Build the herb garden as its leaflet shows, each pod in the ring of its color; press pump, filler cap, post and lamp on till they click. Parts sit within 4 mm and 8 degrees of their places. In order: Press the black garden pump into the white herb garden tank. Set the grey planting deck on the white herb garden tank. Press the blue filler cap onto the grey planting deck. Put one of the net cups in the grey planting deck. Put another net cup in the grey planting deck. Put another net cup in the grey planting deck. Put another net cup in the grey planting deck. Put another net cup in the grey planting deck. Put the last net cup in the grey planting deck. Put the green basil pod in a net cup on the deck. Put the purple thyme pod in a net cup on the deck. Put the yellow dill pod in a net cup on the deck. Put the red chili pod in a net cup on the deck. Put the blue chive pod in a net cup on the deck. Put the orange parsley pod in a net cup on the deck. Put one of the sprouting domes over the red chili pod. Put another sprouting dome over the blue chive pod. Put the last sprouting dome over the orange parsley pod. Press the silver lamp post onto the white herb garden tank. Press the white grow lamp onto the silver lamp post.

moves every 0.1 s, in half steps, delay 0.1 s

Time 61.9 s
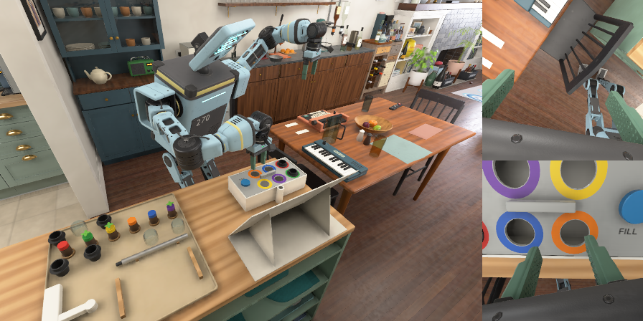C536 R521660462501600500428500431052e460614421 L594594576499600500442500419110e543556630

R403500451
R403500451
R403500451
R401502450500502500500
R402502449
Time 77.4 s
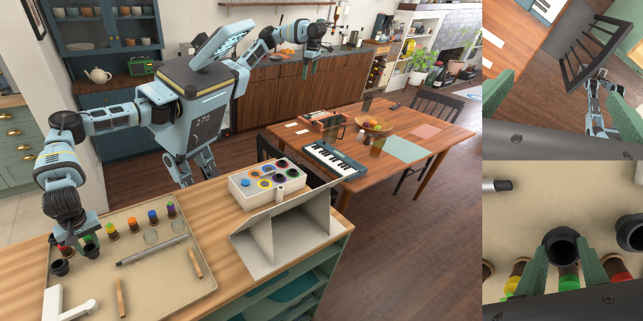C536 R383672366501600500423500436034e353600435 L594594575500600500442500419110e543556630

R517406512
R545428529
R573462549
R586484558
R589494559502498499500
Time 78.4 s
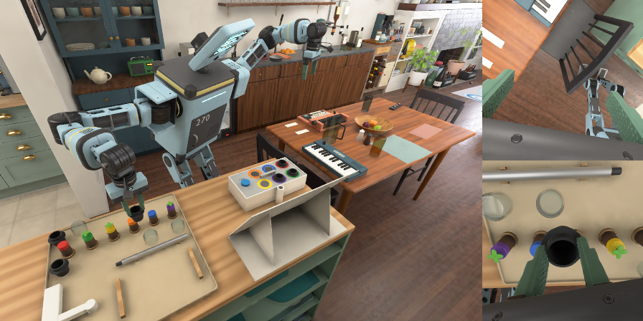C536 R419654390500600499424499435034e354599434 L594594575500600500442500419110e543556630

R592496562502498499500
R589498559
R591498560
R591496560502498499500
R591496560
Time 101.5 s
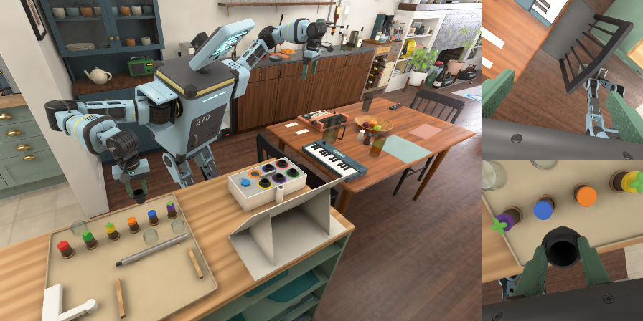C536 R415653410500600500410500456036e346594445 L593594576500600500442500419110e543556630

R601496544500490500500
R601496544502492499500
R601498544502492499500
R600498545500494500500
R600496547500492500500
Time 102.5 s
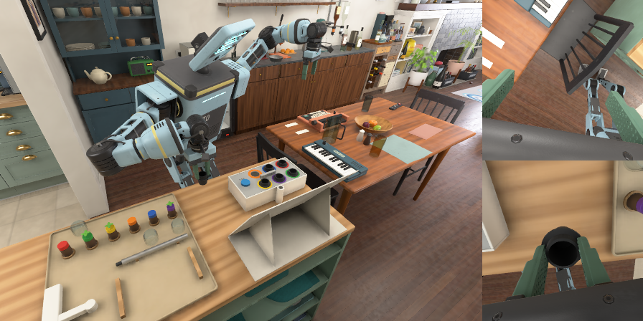C536 R470651435500600499419499442036e399614409 L594594575500600500442500419110e543556630

R599498548500492500500e622496499
R599498548499492498500e614478507
R599498550501492497500e609474514
R599500548501490497500e607486524
R599502548500490500500e604496532
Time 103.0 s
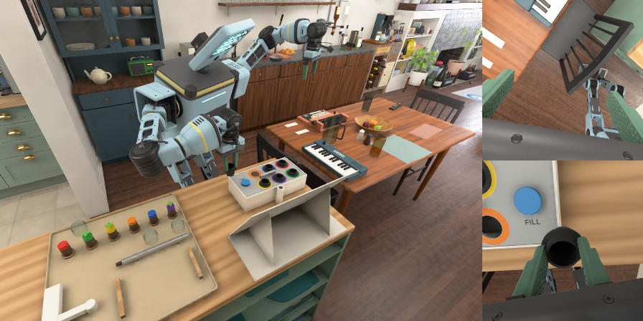C536 R497650449500600500423500436036e432612409 L594594575500600500442500419110e543556630

R596502547500492500500
R584514540501492497500
R563524530501492497500
R534518515
hold
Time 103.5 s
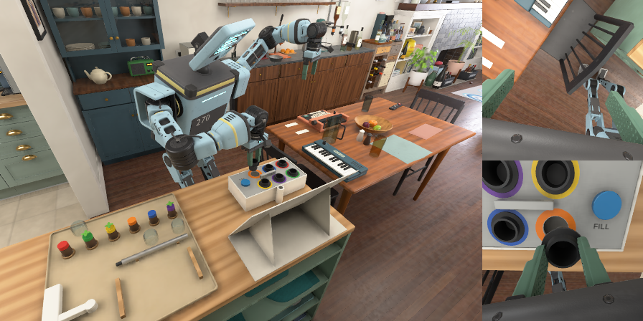C536 R520653460500600500429500430036e456613418 L594594576500600500442500419110e543556630

R500502500
hold
hold
hold
R499518498
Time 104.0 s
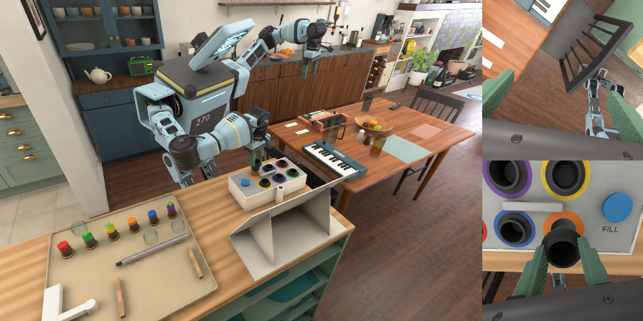C536 R521654461500600500429500430036e457613419 L594594575500600500442500419110e543556630

R497538499
R497548499
R499546498
R500540500
R500530500
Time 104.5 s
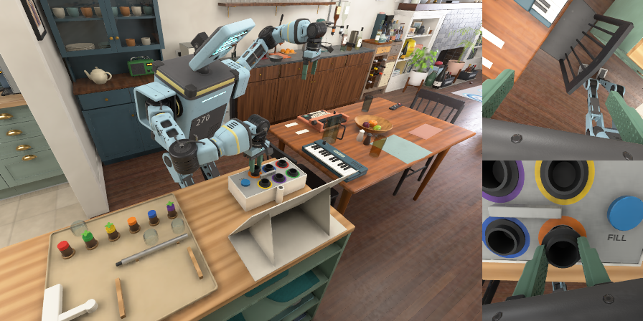C536 R521663460500600500429500430036e456618419 L594594575500600500442500419110e543556630

R500518500
hold
hold
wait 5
R501500502500500500516
hold
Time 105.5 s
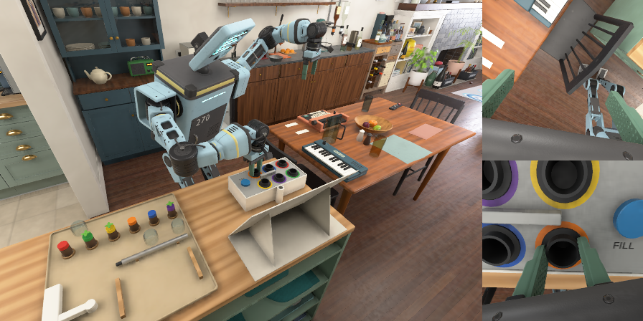C536 R521668460500600500429500430036e456620419 L594594576500600500442500419110e543556630

hold
hold
R500492500
R500476500
R482466491e488476488
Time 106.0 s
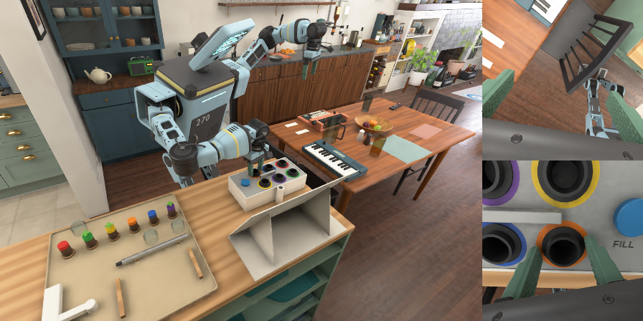C536 R521666461500600500429500430052e456620419 L594594575500600500442500419110e543556630

R451468472
R426478458500502500500
R413488449
R408498447
R409502449501502502500
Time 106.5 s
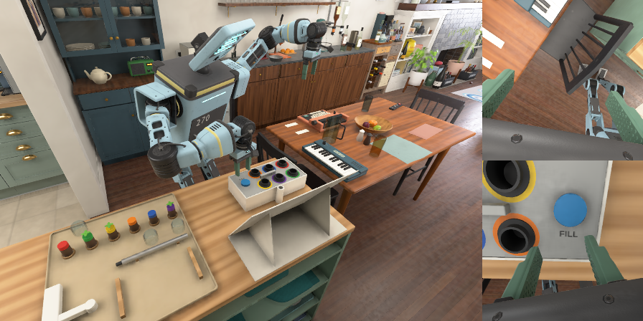C536 R505660451501600500428501430052e442616412 L593594575500600500442500419110e543556630

R406502448
R406500448498502501500
R408502447e387482497
R408502447501502502500
R409502449501502502500
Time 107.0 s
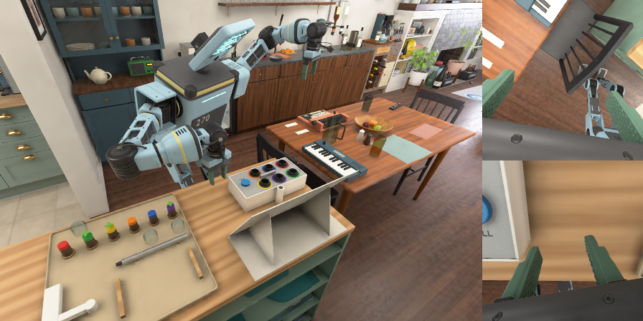C536 R479661437501600500427500431052e411615408 L594594575500600500442500419110e543556630

R409504449
R408504447
R408504447500502500500
R408504447
R409504449
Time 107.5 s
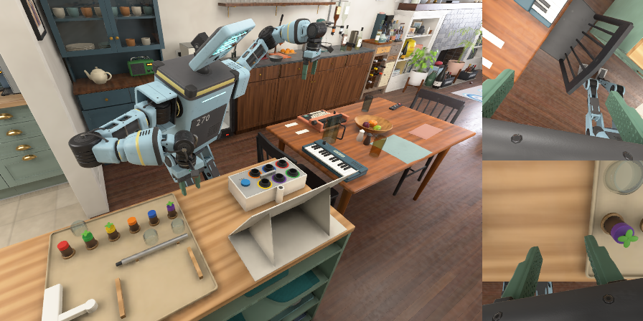C536 R454662422501600500426501432052e379609415 L594594575500600500442500419110e543556630

R408502447498502501500
R408502447e426476558
R408504447501502502500e437480557
R408504447e445480556
R408504447500502500500e454486551
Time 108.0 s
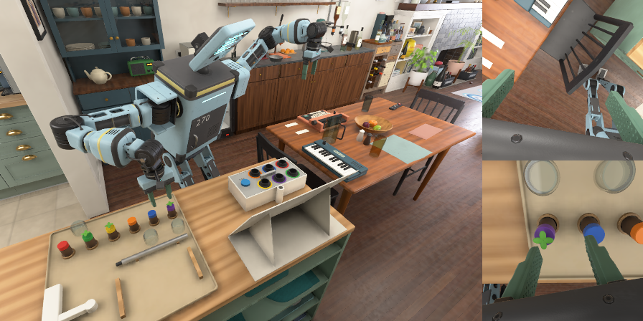C536 R429663408500600500425500433052e357602431 L594594576499600500442500419110e543556630

R408502447
R406506448498502501500
R409504449499502503500
R410502448
R408504447500502500500e484498526
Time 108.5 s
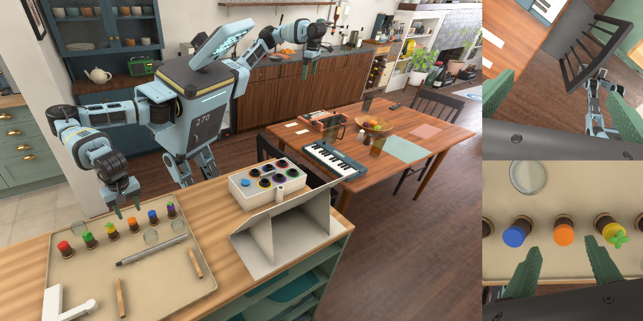C536 R404664394500600500424500434052e347597443 L594594576500600500442500419110e543555630

R406504448e486502522
R406504448498502501500e493502512
R414504450e497502504
R426508458
R449510472
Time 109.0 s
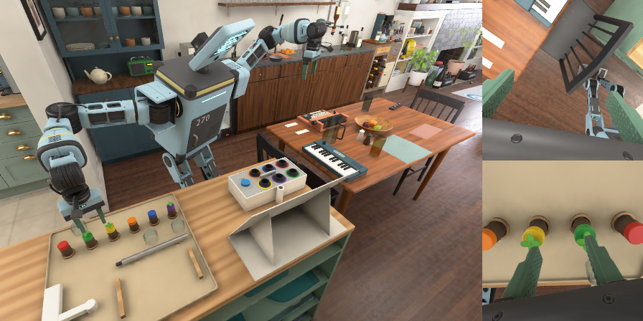C536 R380665380501600500424500436052e344597448 L593594576500600500442500419110e543556630

R478506486
hold
R502500499500502500500
hold
R500500500
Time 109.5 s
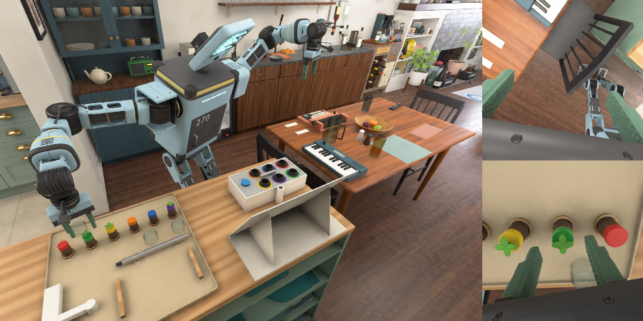C536 R375666377501600500423500436052e344598447 L594594576500600500442500419110e543556630

R500510500500500500494
R500526500
R501538502
R500542500
R500532500
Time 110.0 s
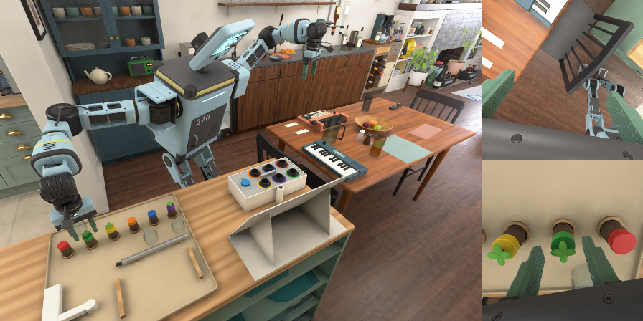C536 R375672377501600500423500436046e345598446 L594594575500600500442500419110e543556630

R498514501
hold
hold
hold
R502500499500500500460
R502500499500500500460
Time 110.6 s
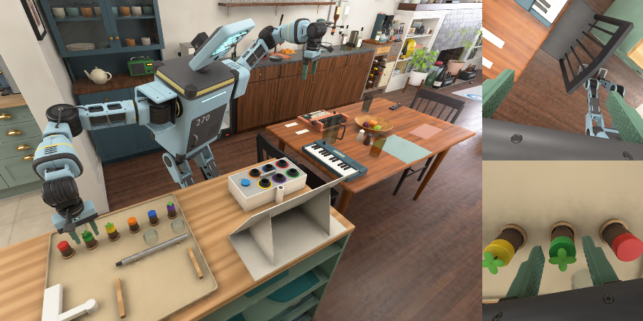C536 R375675377501600500423500436046e345599446 L594594576500600500442500419110e543556630

R500500500500500500460
hold
hold
hold
R500482500
